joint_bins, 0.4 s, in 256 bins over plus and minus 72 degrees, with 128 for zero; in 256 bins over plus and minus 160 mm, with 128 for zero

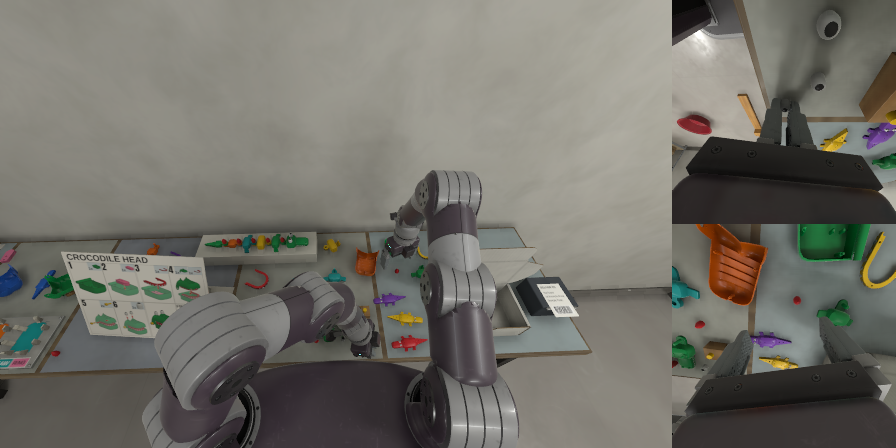R joints 6 67 -13 99 -1 27 153, 512 -235 123, 1 0 -100, 36 -93 1, 94. L joints -49 29 85 50 -106 -16 52, 252 -122 22, -8 -32 -95, 97 -25 1, 13. Torso joints 800. Base. Head -2 49. Camera 21 -5 893, 65 -2 -76, -4 -100 0

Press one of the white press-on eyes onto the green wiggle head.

128 128 128 128 128 128 128 255 143 104 131 149 128 127 127 0 128 128 128 128 128 128
